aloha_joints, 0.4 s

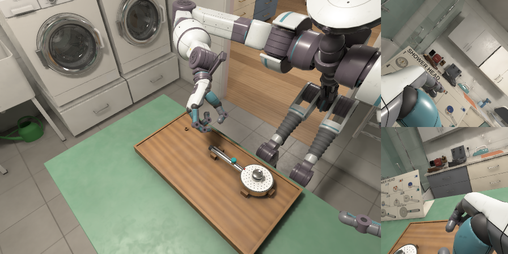R joints 149 77 -109 139 66 -33 97, 606 -126 159, 6 76 -64, 100 -5 3, 19, tips 24 31 133, 25 86 135, 9 54 92. L joints 65 32 14 122 56 -70 75, 759 309 277, 49 -85 -19, -87 -49 -7, 119, tips 21 13 152, 30 -130 154, 6 -130 154. Torso joints 286. Camera 1011 208 701, -46 -52 -71, -72 70 -5
[1.135, 0.554, 0.247, 2.131, 0.975, -1.213, 1.316, 1.00, 0.021, 0.013, 0.152, 0.030, -0.130, 0.154, 0.006, -0.130, 0.154, 2.606, 1.346, -1.903, 2.422, 1.150, -0.583, 1.697, 0.16, 0.024, 0.031, 0.133, 0.025, 0.086, 0.135, 0.009, 0.054, 0.092, 0.286]

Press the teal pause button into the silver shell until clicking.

[1.133, 0.554, 0.246, 2.131, 0.973, -1.213, 1.315, 1.00, 0.021, 0.013, 0.152, 0.030, -0.130, 0.154, 0.006, -0.130, 0.154, 2.605, 1.350, -1.899, 2.421, 1.167, -0.585, 1.680, 0.16, 0.024, 0.031, 0.133, 0.026, 0.086, 0.135, 0.009, 0.054, 0.092, 0.287]
